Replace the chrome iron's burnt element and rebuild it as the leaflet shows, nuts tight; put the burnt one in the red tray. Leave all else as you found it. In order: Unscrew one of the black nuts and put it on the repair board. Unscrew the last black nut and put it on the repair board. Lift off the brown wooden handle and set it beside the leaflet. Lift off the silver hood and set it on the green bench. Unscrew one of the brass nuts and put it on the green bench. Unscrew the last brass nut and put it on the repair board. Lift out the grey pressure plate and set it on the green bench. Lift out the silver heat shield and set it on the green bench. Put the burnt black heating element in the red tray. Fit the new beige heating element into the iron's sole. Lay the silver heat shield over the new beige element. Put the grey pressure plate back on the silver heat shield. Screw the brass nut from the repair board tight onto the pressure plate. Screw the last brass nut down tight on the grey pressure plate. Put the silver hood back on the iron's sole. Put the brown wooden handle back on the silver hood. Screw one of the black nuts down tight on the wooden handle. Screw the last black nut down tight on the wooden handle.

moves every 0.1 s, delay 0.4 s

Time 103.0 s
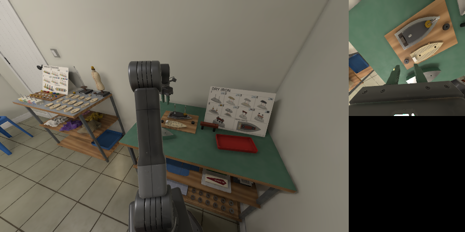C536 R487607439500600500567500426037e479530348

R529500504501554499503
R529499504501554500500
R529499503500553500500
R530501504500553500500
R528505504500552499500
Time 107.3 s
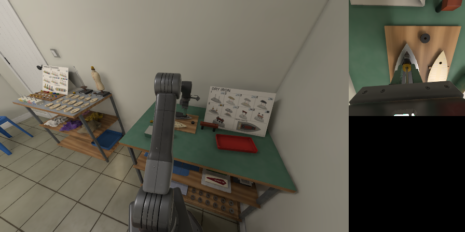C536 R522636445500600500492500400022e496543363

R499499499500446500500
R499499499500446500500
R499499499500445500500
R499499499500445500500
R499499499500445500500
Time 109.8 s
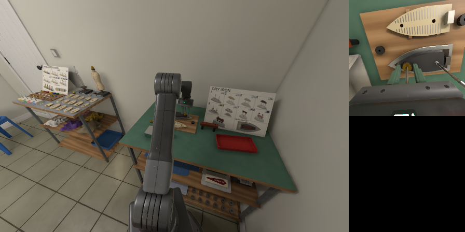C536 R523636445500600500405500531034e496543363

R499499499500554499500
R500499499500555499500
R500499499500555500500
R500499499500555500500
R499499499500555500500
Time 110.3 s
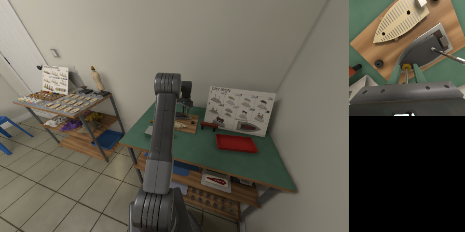C536 R522636445500600500439500579034e496543363

R499499499500555500500
R499499499500556500500
R499499499500556500500
R499499499500555499500
R500499499500555499500
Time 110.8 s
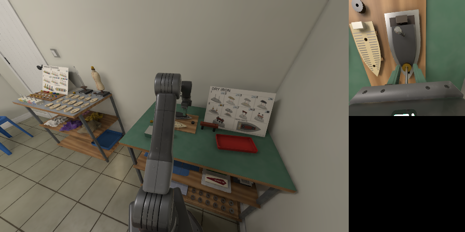C536 R522636445500600500538500592034e496543363

R500499499500555500500
R500499498500555500500
R499499498500555500500
R499499499501555500500
R499499499501555500500
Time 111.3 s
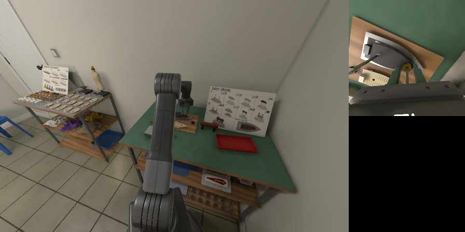C536 R522636445500600500599500512034e496543363

R499499499500555500500
R499499499500555500500
R500499499500554500500
R500499499500546500500
R500499499500535500466
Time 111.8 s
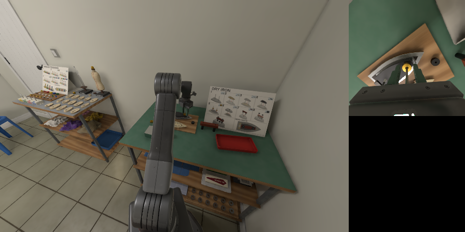C536 R522636445500600500560500420034e496543363

R499499499500520500500
hold
hold
hold
hold
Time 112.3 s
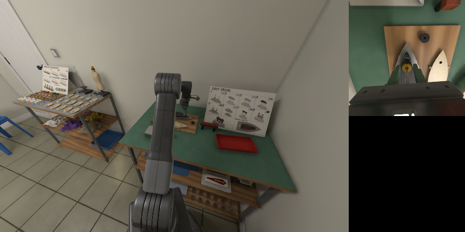C536 R523636445500600500475500403034e496543363

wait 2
R499499499500486500500
R499499499501470500500
R499499499501458500500
R500499499500450500500
R500499499500446500500
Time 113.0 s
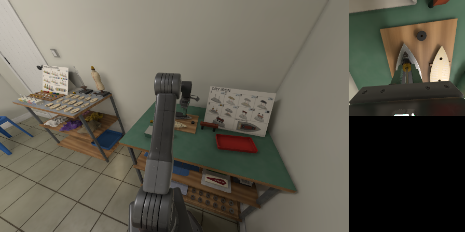C536 R522636445500600500469500405022e496543363

R499499499500445500500
R499499499500445500500
R499499499500444500500
R499499499500444500500
R499499499500445500500
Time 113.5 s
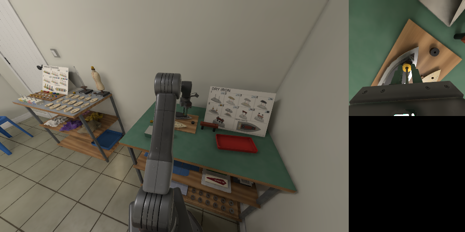C536 R522636445500600500547500412022e496543363

R499499499500445500500
R499499499500445500500
R499499499500445500500
R499499499500445500500
R499499499500445500500
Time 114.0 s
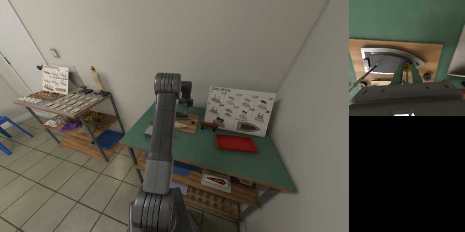C536 R522636445500600500600500497022e496543363

R499499499500444500500
R499499499500444500500
R499499499500445500500
R499499499500445500500
R499499499500445500500
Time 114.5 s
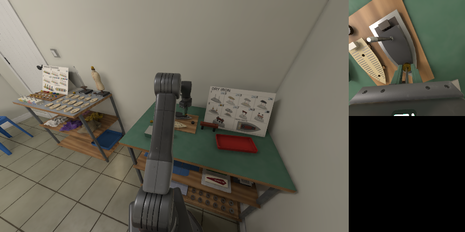C536 R522636445500600500552500585022e496543363

R499499499500445500500
R499499499500446500500
R499499499500454500500
R499499499500465500512
R499499499500480500500
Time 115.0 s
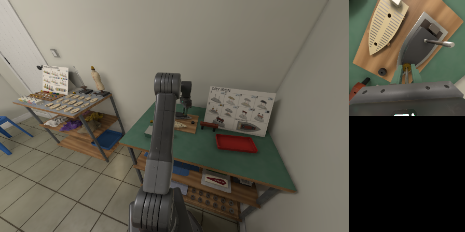C536 R522636445500600500452500587022e495543363

hold
hold
R500499499500502500500
R500499499500514500500
R500499498500528500500
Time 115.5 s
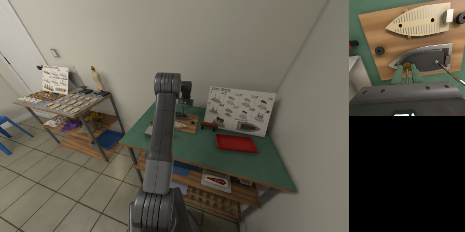C536 R522636445500600500405500532031e495543363

R500499498500542500500
R500499499500551500500
R499499499500554500500
R499499499500555500500
R499499499500555500500
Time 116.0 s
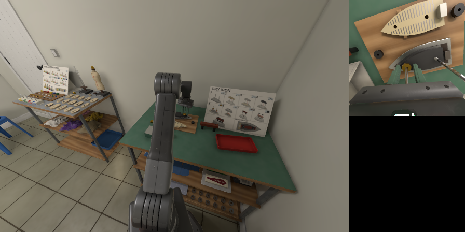C536 R522636445500600500414500550034e496543363

R500499499500555500500
R500499499500556500500
R499499499500556500500
R499499499500555500500
R499499499500555500500
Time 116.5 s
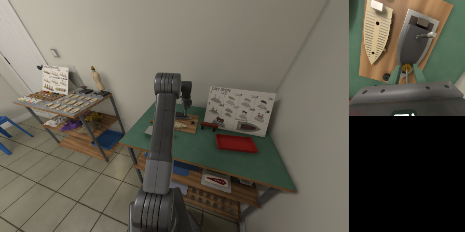C536 R522636445500600500497500600034e496543363

R500499499500555500500
R500499499500555500500
R499499499500555500500
R499499499500555500500
R499499499500555500500
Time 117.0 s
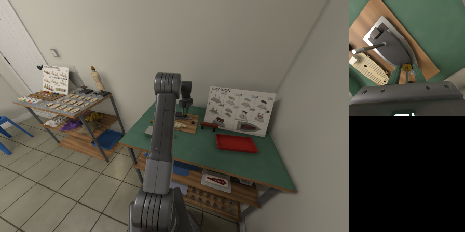C536 R522636445500600500586500552034e496543363

R500499499500555500500
R500499499500555500500
R499499499500555500500
R499499499500555500500
R499499499500554500500
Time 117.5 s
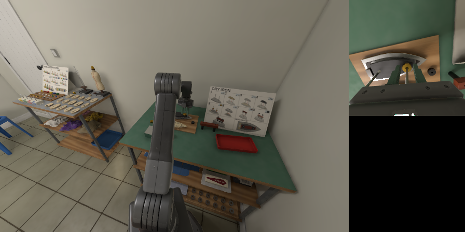C536 R522636445500600500587500451034e496543363

R500499499501546500500
R500499499501535500466
R499499498500520500500
hold
R499499499
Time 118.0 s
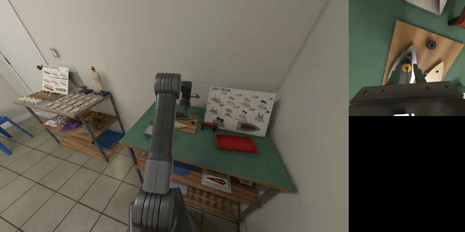C536 R522636445500600500502500400034e496543363

hold
hold
hold
hold
R500499499500486500500
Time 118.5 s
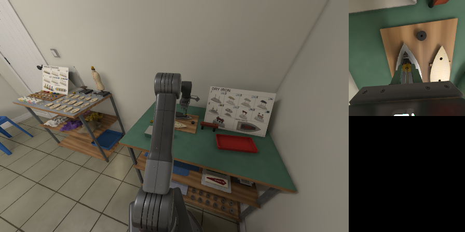C536 R522637445500600500469500405022e496543363

R500499499500470500500
R500499499500458500500
R500499499500450500500
R500499499500446500500
R500499499500445500500
R499499499500445500500
R499499499500445500500
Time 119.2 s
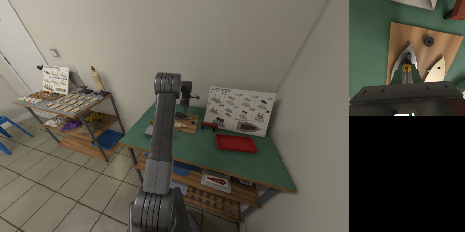C536 R522636445500600500508500400022e496543363

R499499499500444500500
R500499499500444500500
R500499499500445500500
R500499499500445500500
R499499499500445500500
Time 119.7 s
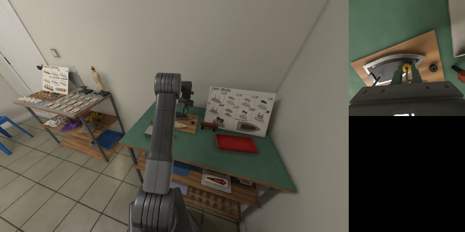C536 R522636445500600500590500456022e496543363

R499499499500445500500
R499499499500445500500
R499499499500445500500
R499499499500445500500
R499499499500444500500
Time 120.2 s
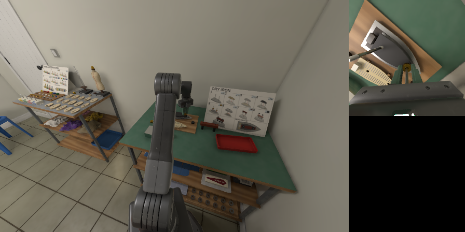C536 R523636445500600500582500557022e496543363

R499499499500444500500
R499499499500445500500
R499499499500445500500
R499499499500446500500
R499499499500454500500
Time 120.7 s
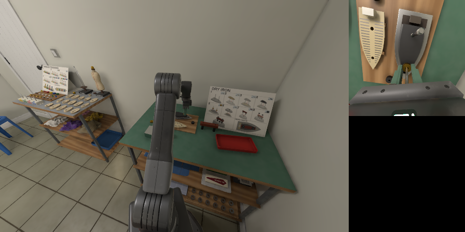C536 R522636445500600500491500600022e496543363

R499499499500465500512
R500499499500480500500
hold
hold
hold
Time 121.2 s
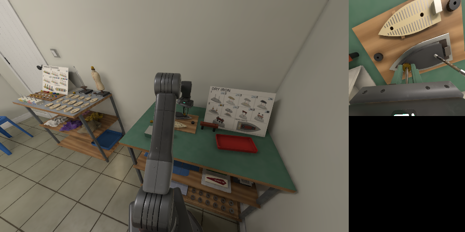C536 R522636445500600500412500547022e496543363

hold
R499499499500502500500
R499499499500514500500
R499499499500529500500
R499499499500542500500
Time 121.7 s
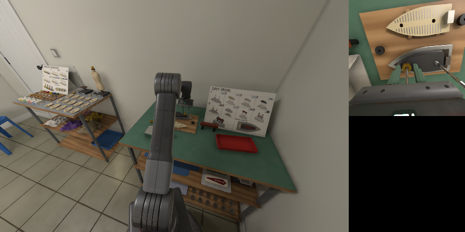C536 R523636445500600500405500531034e496543363

R500499499500551500500
R500499499500555500500
R499499498500556500500
R499498498500556499500
R499498499500556499500
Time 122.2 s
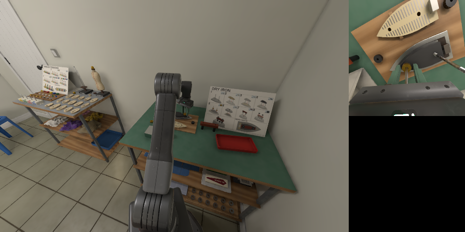C536 R522636445500600500425500566034e496543363

R499499499500556500500
R500500499500556500500
R500499499500556500500
R499499499500556500500
R499499499500556500500
